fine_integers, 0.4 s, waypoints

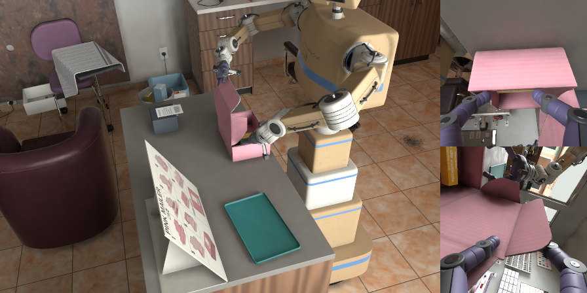R 450 -73 1109, 28 95 -12, -23 18 96, 42, tips 0 -27 146, 0 31 147. L 381 140 967, -1 -73 -69, 100 -1 0, 57, tips 0 34 145, 0 -39 145. Base. Camera 779 1359 1924, -17 -78 -61, -97 25 -5
45006,-7325,110868,59,21097,18015,4173,0,-2721,14561,0,3113,14650,38084,13973,96693,17524,17285,-7529,5681,0,3418,14531,0,-3923,14522,0,0,0

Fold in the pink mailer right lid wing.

44285,-7526,108643,-1447,19070,16109,4580,0,-3346,14651,0,2890,14637,37806,14064,95073,17667,17511,-7407,4202,0,2993,14530,0,-2744,14531,21,53,3
